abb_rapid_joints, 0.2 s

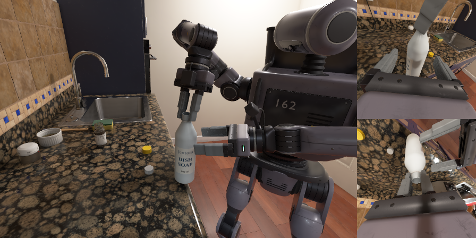R joints -17 134 37 115 120 -70 47, 416 -267 238, 33 1 -94, 0 100 1, 25. L joints 99 5 -105 100 -3 -18 -76, 406 -218 172, 26 -94 -21, -96 -26 -1, 94. Torso joints 381. Camera 825 -37 425, -78 -49 -39, -54 84 3
T_ROB_R: MoveAbsJ [-17.0,134.3,37.4,114.7,119.5,-69.5,47.1], vmax, fine, tool0;
T_ROB_R: g_MoveTo 25.1;
T_ROB_L: MoveAbsJ [98.9,4.8,-105.3,99.6,-3.4,-18.1,-76.2], vmax, fine, tool0;
T_ROB_L: g_MoveTo 94.0;
Set_torso [380.6];

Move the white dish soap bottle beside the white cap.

T_ROB_R: MoveAbsJ [-16.9,134.3,37.5,114.7,119.6,-69.7,47.0], vmax, fine, tool0;
T_ROB_R: g_MoveTo 0.0;
T_ROB_L: MoveAbsJ [98.2,1.4,-105.2,95.5,-3.3,-17.4,-76.0], vmax, fine, tool0;
